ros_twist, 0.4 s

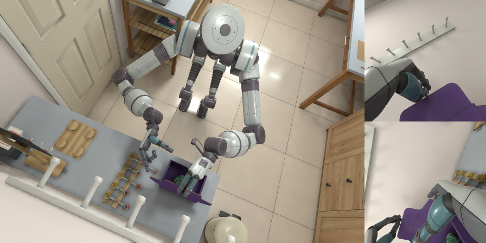R 917 -105 211, 57 80 20, 82 -53 -21, 86, tips 21 -14 152, 21 130 153, 9 55 93. L 1032 42 300, 84 -23 -49, -48 13 -87, 0, tips 20 -54 151, 33 -63 154, 6 -62 153. Base. Camera 1173 -42 1285, -41 -1 -91, -29 95 12

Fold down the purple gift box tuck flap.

right_twist: {linear: {x: 0.000, y: 0.000, z: 0.000}, angular: {x: 0.00, y: 0.00, z: 0.00}}
right_gripper: {position: 0.086}
right_thumb: {thumb_x: 0.000, thumb_y: 0.000, thumb_z: 0.000}
right_index: {index_x: 0.000, index_y: 0.000, index_z: 0.000}
right_middle: {middle_x: 0.000, middle_y: 0.000, middle_z: 0.000}
left_twist: {linear: {x: -0.020, y: 0.003, z: -0.015}, angular: {x: 0.00, y: 0.00, z: 0.00}}
left_gripper: {position: 0.000}
left_thumb: {thumb_x: -0.005, thumb_y: 0.048, thumb_z: 0.016}
left_index: {index_x: 0.003, index_y: -0.032, index_z: 0.012}
left_middle: {middle_x: -0.001, middle_y: -0.013, middle_z: 0.006}
cmd_vel: {linear: {x: 0.000, y: 0.000}, angular: {z: 0.000}}
